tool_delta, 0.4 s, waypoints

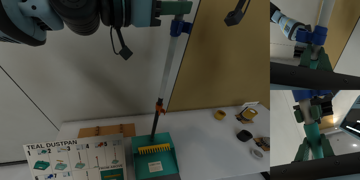R 98 -40 295, -98 0 -18, 18 0 -98, 28. L 101 21 296, 96 1 28, -28 1 96, 18. Base. Head 0 41. Camera 739, 0 66 75, 100 0 0

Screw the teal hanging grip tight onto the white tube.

R500499500528500500497 L499499499499500500483
